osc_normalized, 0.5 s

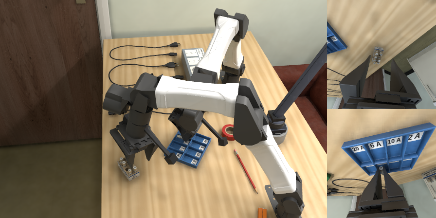R 302 4 26, 36 -24 -90, 55 83 -1, 9. L 468 153 114, 18 -9 -98, 86 49 12, 56. Camera 484 747 869, -10 -73 -68, -99 12 1

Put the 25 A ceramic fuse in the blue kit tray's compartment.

[-0.007, -0.010, -0.058, -0.011, 0.006, 0.001, 0.36, 0.000, 0.000, 0.000, 0.000, 0.000, 0.000, -0.49]
